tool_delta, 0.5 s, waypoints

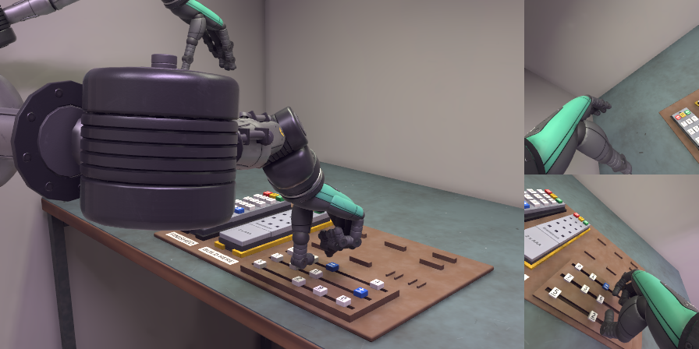R 77 332 751, 0 100 1, 73 0 68, 15, tips 17 26 106, 17 69 108, 6 43 74, -10 40 66, -21 39 59. L -108 98 1190, 0 100 0, -71 0 -70, 96, tips 15 12 123, 21 -106 124, 4 -106 125, -13 -107 122, -28 -104 102. Base. Camera 378, 0 26 96, 100 1 0

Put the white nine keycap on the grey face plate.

R470474509500500501500t500500500i500500500m500500499r500500499l500500500 L500500500500500500500 B500500500
